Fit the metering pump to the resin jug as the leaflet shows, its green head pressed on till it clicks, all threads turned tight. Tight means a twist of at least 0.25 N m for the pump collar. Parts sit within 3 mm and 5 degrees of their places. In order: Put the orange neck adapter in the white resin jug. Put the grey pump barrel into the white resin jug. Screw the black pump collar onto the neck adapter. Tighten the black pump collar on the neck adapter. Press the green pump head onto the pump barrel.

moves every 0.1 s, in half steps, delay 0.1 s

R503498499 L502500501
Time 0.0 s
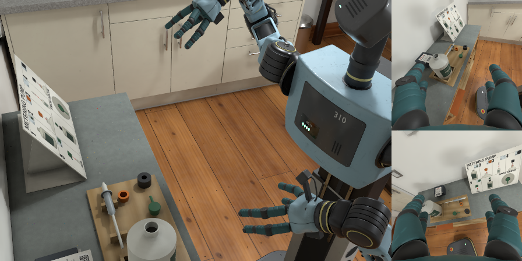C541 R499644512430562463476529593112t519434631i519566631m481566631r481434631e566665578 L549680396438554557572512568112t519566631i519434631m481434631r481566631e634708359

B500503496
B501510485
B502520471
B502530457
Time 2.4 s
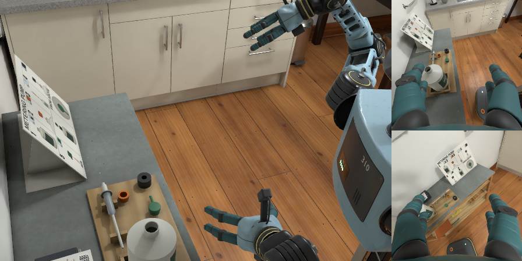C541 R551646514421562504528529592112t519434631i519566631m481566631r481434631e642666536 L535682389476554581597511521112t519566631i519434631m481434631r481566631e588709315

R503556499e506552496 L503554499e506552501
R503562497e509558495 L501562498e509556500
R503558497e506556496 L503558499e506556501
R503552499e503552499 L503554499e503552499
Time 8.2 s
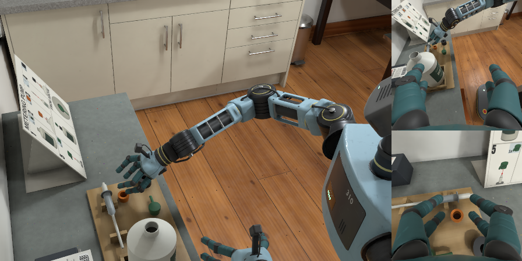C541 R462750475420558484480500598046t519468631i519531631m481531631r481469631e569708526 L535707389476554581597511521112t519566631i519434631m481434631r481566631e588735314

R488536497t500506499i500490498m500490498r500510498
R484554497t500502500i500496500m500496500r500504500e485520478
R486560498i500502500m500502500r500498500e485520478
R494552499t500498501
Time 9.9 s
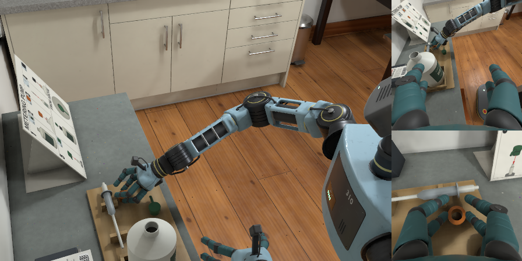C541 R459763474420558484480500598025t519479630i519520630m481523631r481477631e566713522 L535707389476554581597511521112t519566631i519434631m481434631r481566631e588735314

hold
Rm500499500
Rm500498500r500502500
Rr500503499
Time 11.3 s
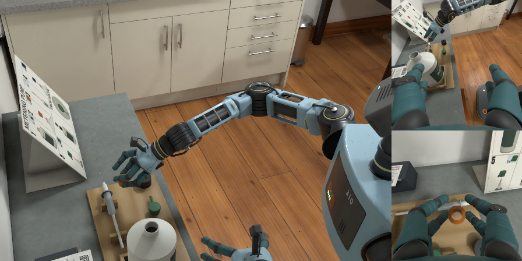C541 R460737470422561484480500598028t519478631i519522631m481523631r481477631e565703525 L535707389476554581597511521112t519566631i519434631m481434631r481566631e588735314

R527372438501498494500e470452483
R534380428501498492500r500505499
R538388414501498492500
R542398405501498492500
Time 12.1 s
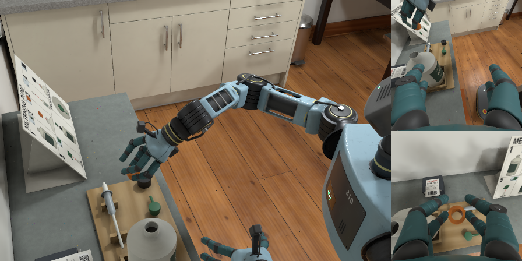C541 R473704441428568484479500598028t519478631i519522631m481523631r481477631e552689511 L535707389476554581597511521112t519566631i519434631m481434631r481566631e588735314

R551486369501498494500
R549502373501498492500m500493498
R544514386501500492500
R537524405501500492500r500506499
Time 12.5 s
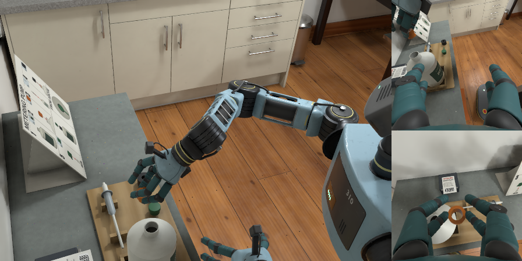C541 R481703419431571485478500598028t519478631i519522631m481523631r481477631e545687496 L535707389476554581597511521112t519566631i519434631m481434631r481566631e588735314

R528530431501500494500
R520530454501498494500r500507499
R513522475
Rm500493498
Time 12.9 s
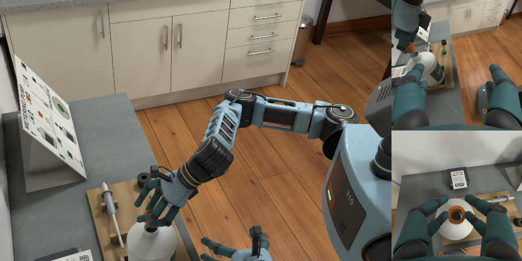C541 R485708409434574485478500597028t519478631i519522631m481523631r481477631e543687488 L535707388476554581597511521112t519566631i519434631m481434631r481566631e588735314

R505504498r500508498
hold
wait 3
Rr500508497
hold
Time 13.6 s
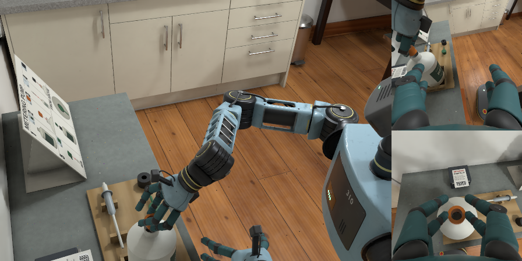C541 R485709409434574485477500597028t519478631i519522631m481523631r481477631e543688488 L535707389476554581597511521112t519566631i519434631m481434631r481566631e588735314

Rm500492498r500508497
Rr500508498
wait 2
Rr500509498
R503500503
hold
Rm500491498
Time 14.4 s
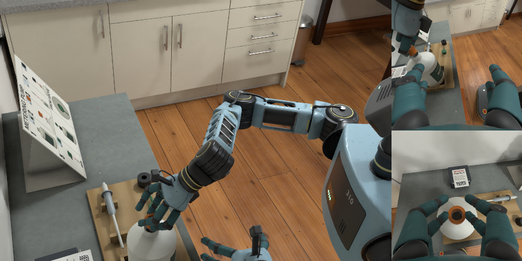C541 R485709409434574485477500597028t519478631i519522631m481523631r481478631e543688488 L535707389476554581597511521112t519566631i519434631m481434631r481566631e588735314

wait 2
R501502503
R499506502
R499510502
R499512502
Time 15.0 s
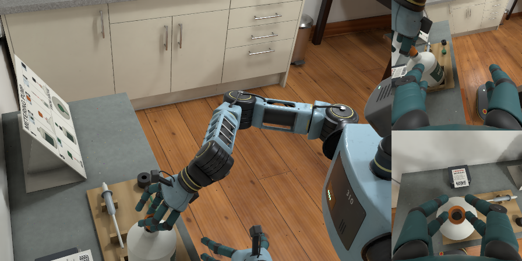C541 R485710409434574485477500597028t519478631i519522631m481523631r481478631e543688489 L535707389476554581597511521112t519566631i519434631m481434631r481566631e588735314

R499510502501500503500r500510498
R499506502500500504500m500490498
R499504502499500506500
R502506501498500510500
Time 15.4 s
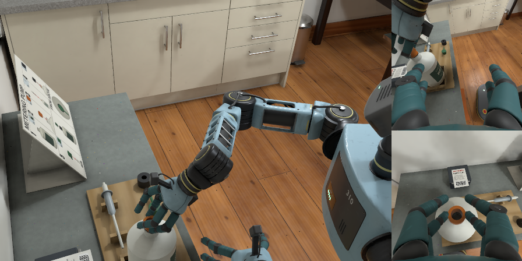C541 R484712409433573485477499597028t519478631i519522631m481522631r481477631e543689489 L535707388476554581597511521112t519566631i519434631m481434631r481566631e588735314

R505506502497500516500m500490497
R509508504495500522500
R511508505493500525500r500510497
R511510505494500524500
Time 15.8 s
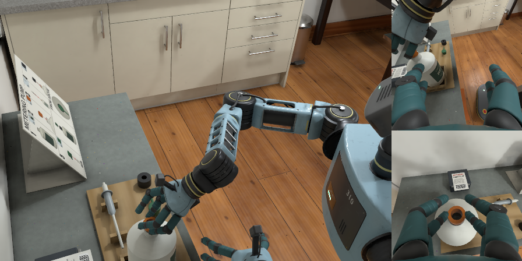C541 R485713409425564483477499597028t519478631i519522631m481522631r481477632e544691492 L535707389476554581597511521112t519566631i519434631m481434631r481566631e588735314

R509508504496500518500
R507508503r500511497
R504508502
hold
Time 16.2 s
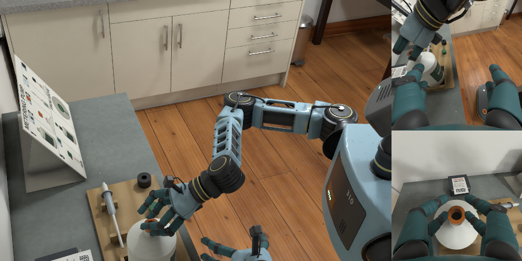C541 R486714410421558482478499597028t519478631i519522631m481522631r481477631e545693494 L535707389476554581597511521112t519566631i519434631m481434631r481566631e588735314

hold
Rr500511496
hold
hold
R502498501r500512497
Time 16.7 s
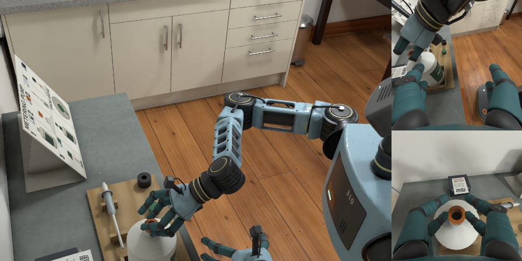C541 R486714410421558482478499597028t519478631i519522631m481522631r481477631e545693494 L535707389476554581597511521112t519566631i519434631m481434631r481566631e588735314

hold
Rm500490497
hold
Rt500492500i500508500m500499497r500503498
Rt500491500i500509500m500501498r500500498
R501500503m500502498r500499498
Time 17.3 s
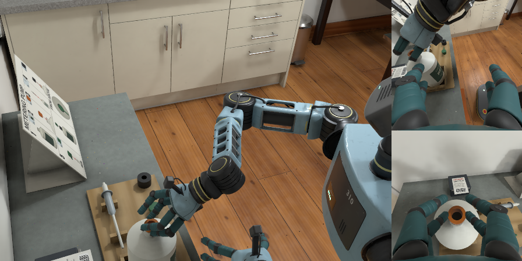C541 R486714409421558482478499597038t519472631i519527631m481524630r481477630e544693494 L535707389476554581597511521112t519566631i519434631m481434631r481566631e588735314

Rm500503499r500498499
Rm500504500r500497500
Rm500505501r500496500
Rm500505502r500495501
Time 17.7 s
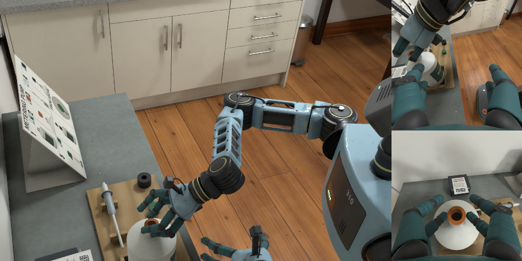C541 R486714410421558482478499597045t519469631i519531631m481527630r481474630e545693494 L535707389476554581597511521112t519566631i519434631m481434631r481566631e588735314

Rr500495501
hold
hold
R509478508497502501500
R513458519494504499500
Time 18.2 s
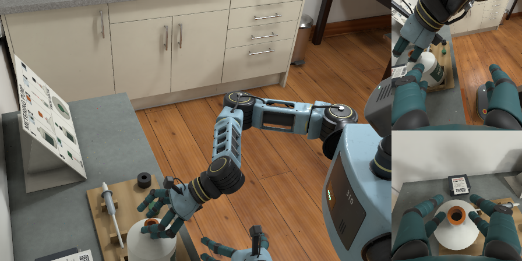C541 R486714410421558482478499597046t519469631i519531631m481531631r481470631e545693494 L535707389476554581597511521112t519566631i519434631m481434631r481566631e588735314

R508442547486508498500
R496440575476514494500
R480454596468520493500
R467472606465522491500
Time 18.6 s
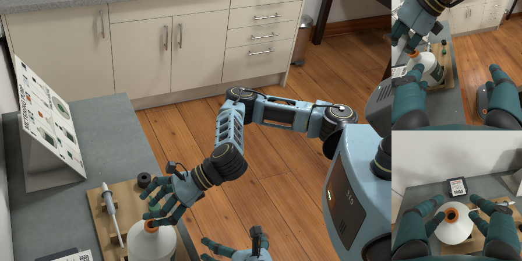C541 R486705418421558481483509598046t519469631i519531631m481531631r481470631e547691502 L535707388476554581597511521112t519566631i519434631m481434631r481566631e588735314

R459492609463524490500
R455502607463524490500t500505500i500495500m500495500r500504501
R457512603461526489500
R458518600463526490500t500505500i500495500m500495500r500504500
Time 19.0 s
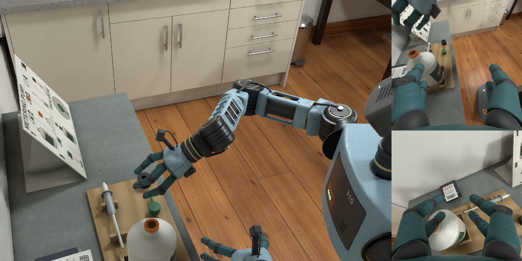C541 R479704435422559479497531595042t519471631i519529631m481529631r481471631e554695514 L535707389476554581597511521112t519566631i519434631m481434631r481566631e588735314

R463526595463526490500t500505500i500495500m500495500r500505500
R465532589463524490500t500504499i500495499m500494499r500506499
R469540585463524490500t500512497i500482495m500482495r500518495
R473546582464524488500t500504499i500494499m500494499r500506499
